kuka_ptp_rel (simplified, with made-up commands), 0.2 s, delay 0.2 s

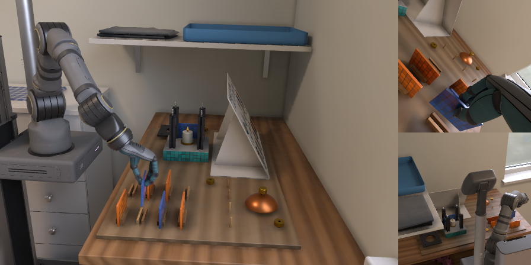R joints 48 26 -1 96 46 44 -84, 446 -298 913, 0 0 -100, 100 9 0, 2, tips 13 31 105, 20 45 106, 6 46 106. Torso joints 495. Base. Camera 630 -1106 1344, -6 94 -34, 100 7 3

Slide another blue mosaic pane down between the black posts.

PTP_REL {A1 -2.31, A2 -2.74, A3 2.22, A4 -0.38, A5 -2.06, A6 5.39, A7 -1.02}
GRIP(0.0)
